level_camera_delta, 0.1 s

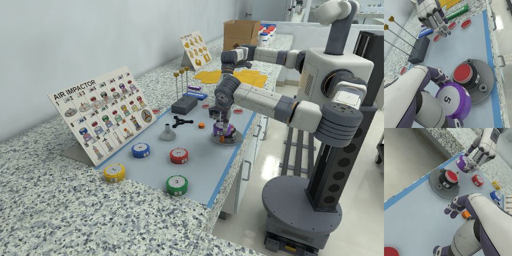R 174 478 1107, -1 100 0, -24 0 -97, 63, tips 15 8 124, 24 86 125, 6 86 125, -10 40 66, -21 39 59. L 120 469 835, 0 100 -1, 10 -1 -99, 66, tips 15 -7 125, 24 -88 126, 7 -88 125, -10 -42 56, -22 -41 51. Base. Camera 567, 0 49 87, 100 0 0

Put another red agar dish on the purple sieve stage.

R504509551500500500501t500499500i500501500m500501500r500500500l500500500 L513496529500500500485t501482499i499509500m500510499r500500500l501501501 B500500500
